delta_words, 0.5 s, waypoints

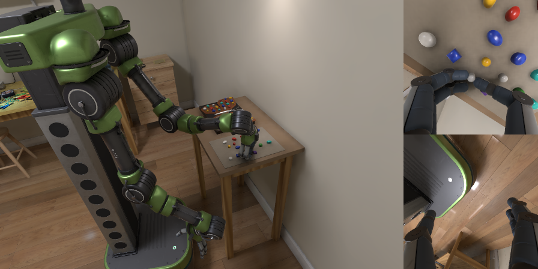R -149 1049 606, -30 95 5, 80 28 -53, 126, tips 0 -75 146, 12 74 147, -12 74 147. L 145 722 824, 0 100 1, 57 -1 82, 7, tips 0 13 129, 12 -12 131, -12 -10 130. Base. Camera 1505, -5 58 81, 100 9 0

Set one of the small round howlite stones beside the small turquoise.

L left 26 up 45 away 172 tipnear 2 ccw 3 tipleft 1 close 1t500499500i500502499m500500499 B500500500
